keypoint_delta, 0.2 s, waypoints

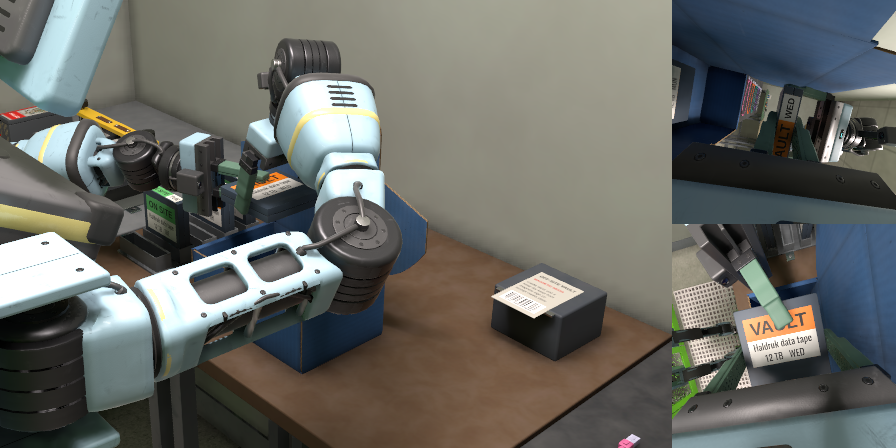R -78 527 1210, -23 94 25, 73 -1 69, 102. L -101 532 1243, 89 0 -45, 0 -100 0, 21. Base. Camera 733, 1 43 90, 100 -2 0

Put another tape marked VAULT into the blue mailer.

R500500500529500527471500473 L500500500500520500500478500 B500500500
